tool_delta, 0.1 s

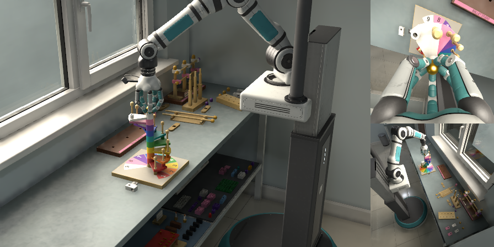R -146 850 2025, 0 100 0, 89 0 46, 21, tips 0 -17 147, 17 -5 146, 12 16 147, -11 16 146, -17 -5 147. Base. Camera 1865, 0 41 91, 100 0 0

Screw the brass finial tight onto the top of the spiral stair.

R500501499500500499485t500507496i491502495m493492495r504493496l509503495
